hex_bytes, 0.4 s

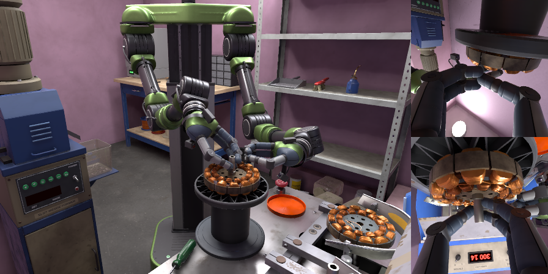R 60 278 617, 62 61 -49, 62 0 78, 8, tips 0 -15 146, 12 12 147, -12 9 146. L 101 286 664, -97 0 -24, 24 0 -97, 0, tips 0 6 129, 12 -3 130, -12 -4 130. Camera 480, 0 33 94, 100 0 0

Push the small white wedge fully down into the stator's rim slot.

7FF800801800800800FFF8008008008008008008008008008008017FF800800800FFE800800800800800800800800800
